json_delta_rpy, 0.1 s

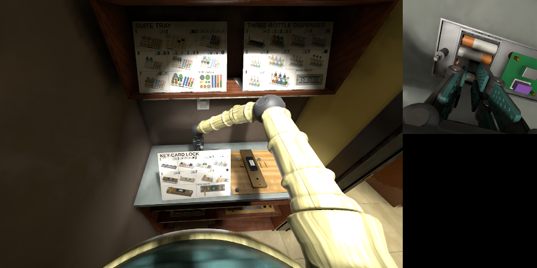R 845 -14 43, 1 0 -100, 0 100 0, 16. Base. Camera 133 -4 844, 76 -3 -65, -5 -100 0

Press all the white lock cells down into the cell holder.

{"arm": {"position": {"x": 0.2, "y": -0.4, "z": -1.9}}}
